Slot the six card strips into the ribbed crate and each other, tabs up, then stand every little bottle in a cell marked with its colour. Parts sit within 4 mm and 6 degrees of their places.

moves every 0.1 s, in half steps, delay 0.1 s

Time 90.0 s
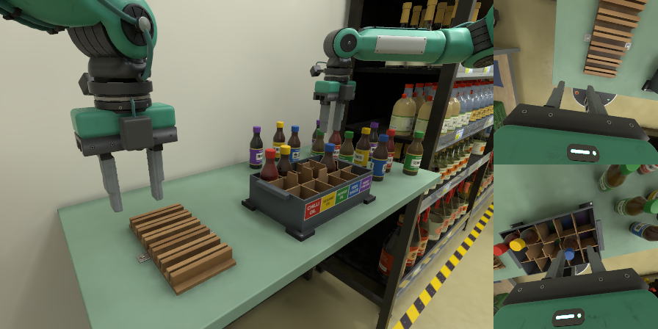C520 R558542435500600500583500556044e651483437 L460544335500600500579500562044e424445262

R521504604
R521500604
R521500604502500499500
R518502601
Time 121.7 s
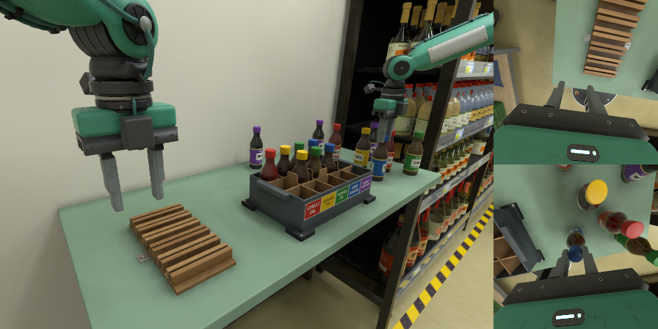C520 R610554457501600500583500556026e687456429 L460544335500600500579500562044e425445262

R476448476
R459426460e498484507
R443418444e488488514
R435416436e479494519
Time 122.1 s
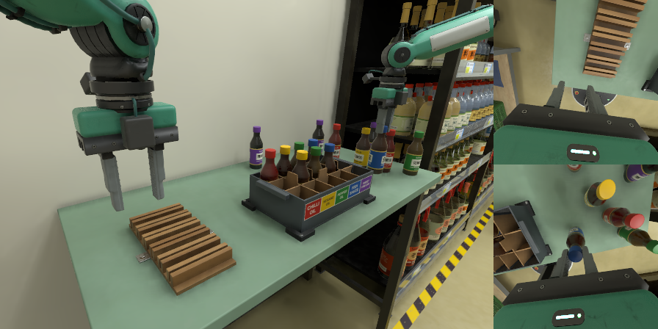C520 R604544451501600500583499556026e688454430 L461544335500600500579500562044e425445262

R432420435
R432428435
R429438430
R423450425
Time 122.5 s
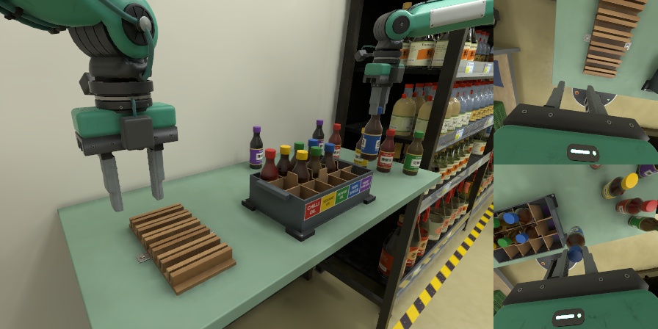C520 R590528438501600500583499556026e682454434 L460544335500600500579500562044e424445262

R420458422
R417468421e410532540
R420476422e405532537
R434498434e414534526
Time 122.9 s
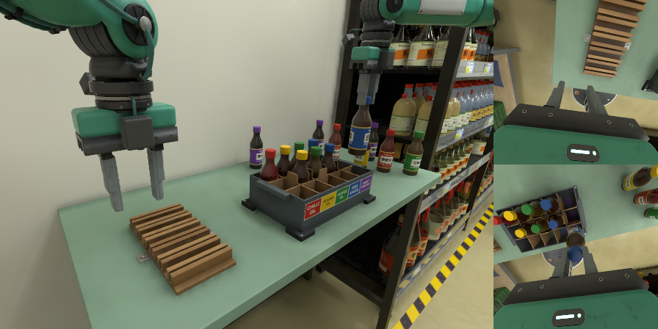C520 R574521422501600500583499556026e666460442 L460544335500600500579500562044e424445262

R454516451e436536511
R477518473e468522504
Re490508501
hold
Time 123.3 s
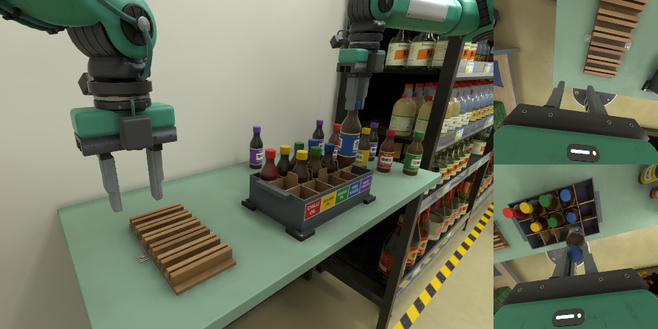C520 R565523414501600500583499556026e652467445 L460544335500600500579500562044e424445262

hold
hold
hold
R502498499
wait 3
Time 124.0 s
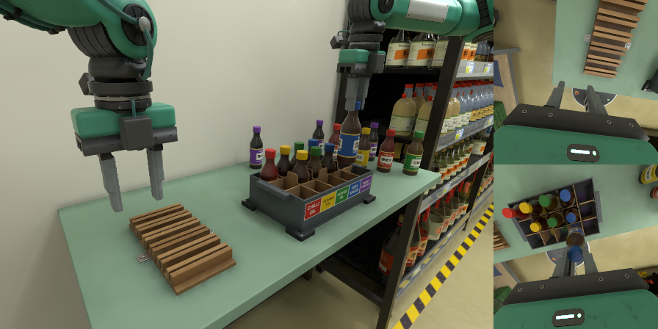C520 R565523414501600500583499556026e652467445 L460544335500600500579500562044e425445262

R502524499499500502500
R502554499
R504580499
R501590498
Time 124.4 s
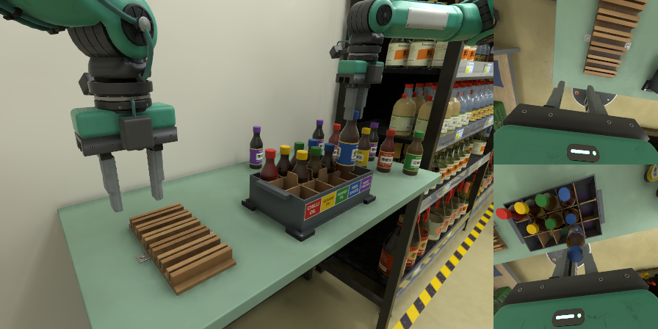C520 R565531414500600499583501556026e653469443 L460544335500600500579500562044e424445262

R501596498e493534485
R501590498e492530488
R502564499
R504534499500500500518
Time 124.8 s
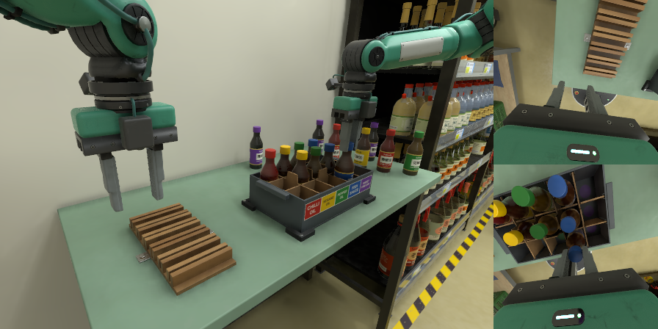C520 R565551414500600499583501556026e653476440 L460544335500600500579500562044e425445262

R502510499
hold
hold
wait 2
R502468499
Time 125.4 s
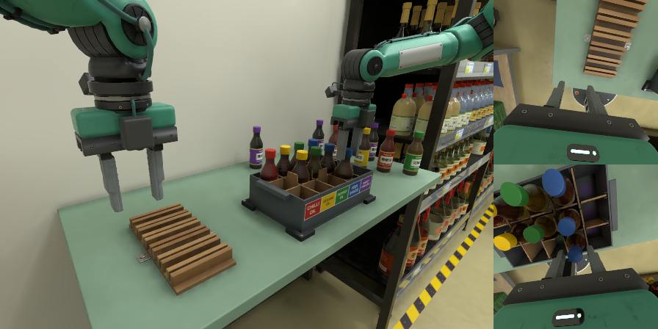C520 R565553414500600499583501556044e653478439 L460544335500600500579500562044e425445262

R504440501
R512426513
R522438531
R537480554
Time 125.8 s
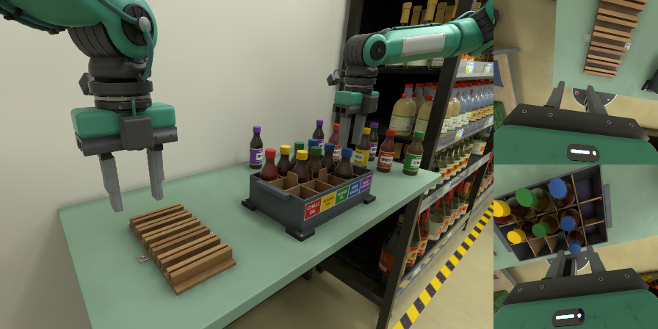C520 R566544415500600500583501556044e654474441 L460544335500600500579500562044e424445262

R547522573
R557530585e553468490
R561514592
R563502596
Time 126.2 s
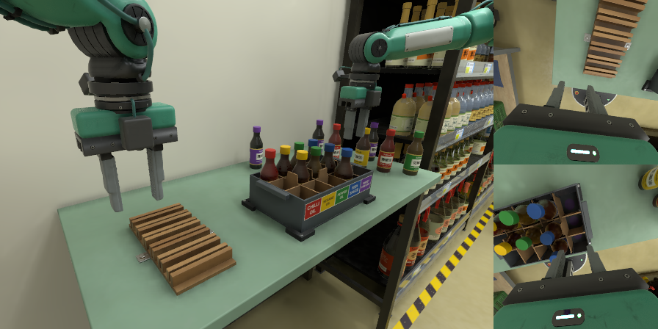C520 R574544429500600499583501556044e664468440 L460544335500600500579500562044e424445262

R562500594
R562500594502500499500
R563502596
R563502596
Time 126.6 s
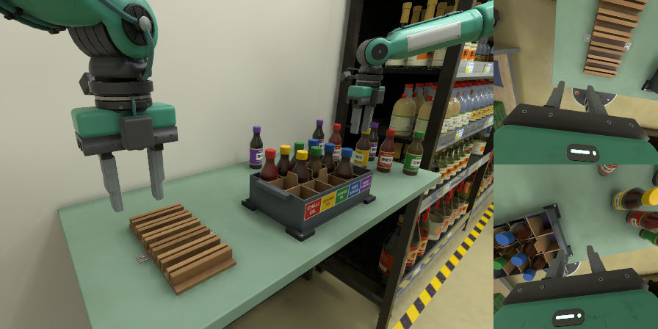C520 R587545449500600499583501556044e675461437 L460544335500600500579500562044e425445262

R562500594
R562500594e510482499
R561500592e503484503
R552500580
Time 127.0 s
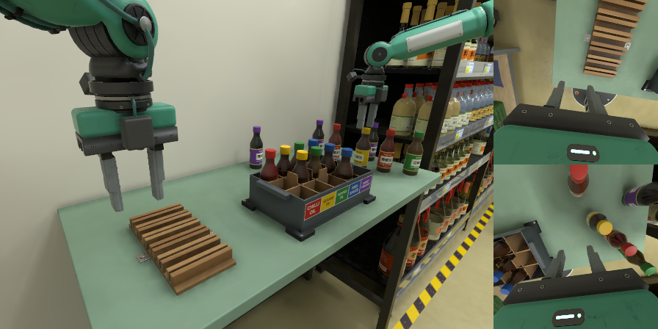C520 R599546469500600499583501556044e679457435 L460544335500600500579500562044e425445262

R539500561
R523500533
R509498510
hold
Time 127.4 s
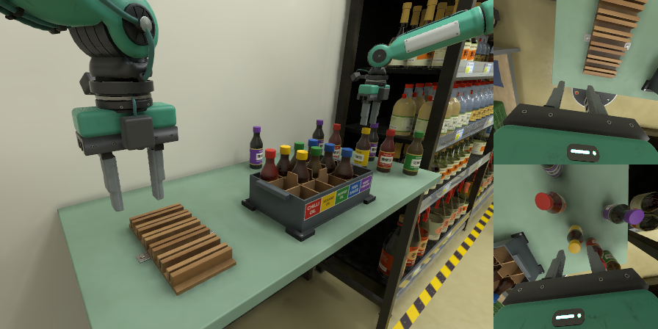C520 R608546483500600499583501556044e680455435 L460544335500600500579500562044e424445262

hold
hold
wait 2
R499498498
hold
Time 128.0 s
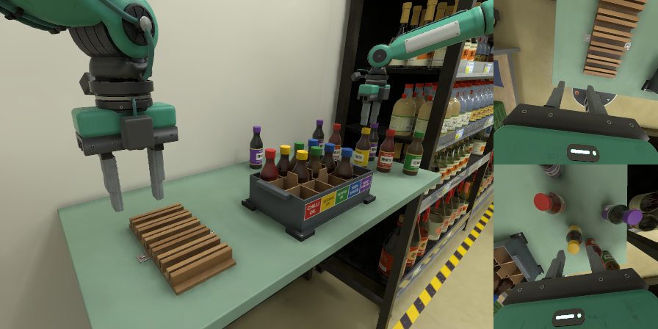C520 R608546482500600499583500556044e680455435 L460544335500600500579500562044e424445262

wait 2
R498518494
R495536491
R496542493
R497532497
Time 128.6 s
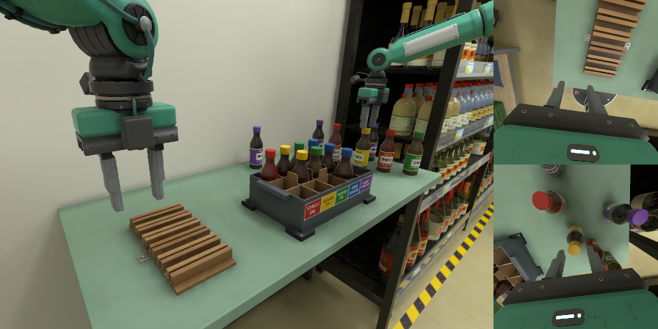C520 R607550482500600499583500556044e679457436 L460544335500600500579500562044e424445262

R501516498
hold
hold
R499498498500500500473
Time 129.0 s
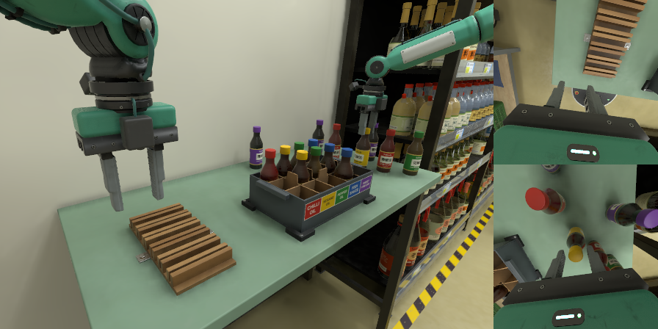C520 R607554482500600499583500556044e678459436 L460544335500600500579500562044e425445262

hold
hold
hold
hold
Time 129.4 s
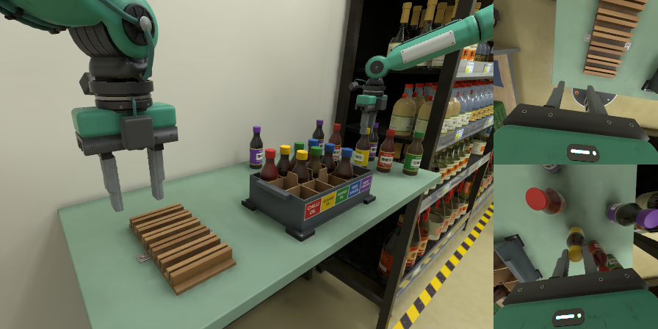C520 R607554482500600499583501556026e677459436 L460544335500600500579500562044e424445262

hold
R492478486
R481456472
R465438452
R452434433
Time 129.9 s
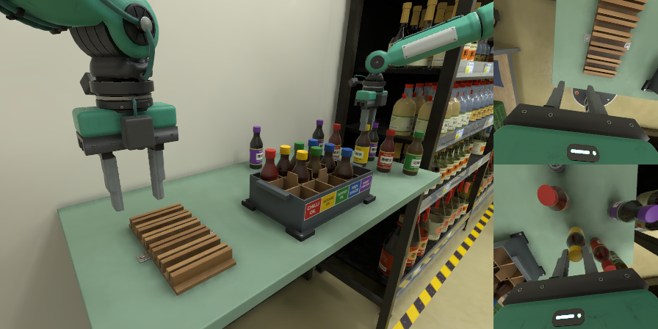C520 R604549478500600499583500556026e678458436 L460544335500600500579500562044e424445262

R443436423
R443438423e488490510
R441438424e481492514
R443440423e477496515
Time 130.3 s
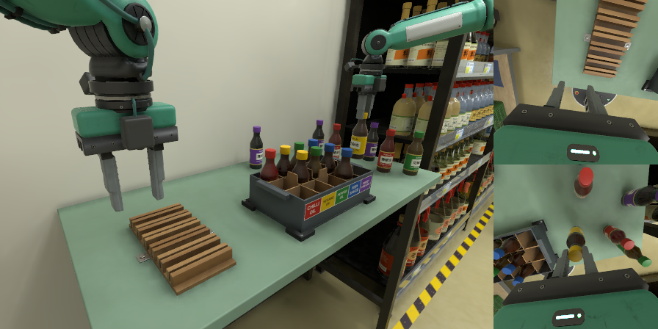C520 R593536463500600500583500556026e678455436 L460544335500600500579500562044e425445262

R443440423e472500517
R445438423
R443438423
R443440423
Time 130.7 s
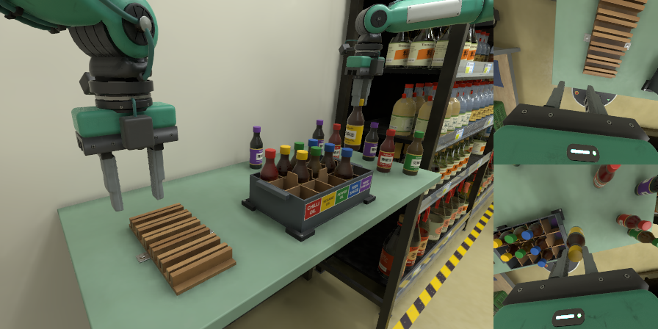C520 R581524447500600500583500556026e674455439 L460544335500600500579500562044e424445262

R444440425
R443444423
R441456422e427508528
R440470418e416512527
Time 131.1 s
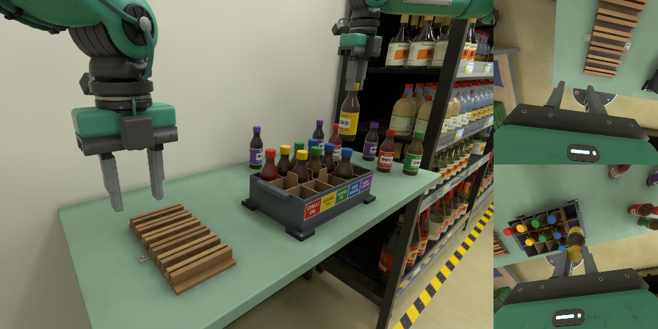C520 R569513432500600500583500556026e663456444 L460544335500600500579500562044e424445262

R438484414e409520523
R435492411e399528518
R435494411e393528514
R438496412e391528506
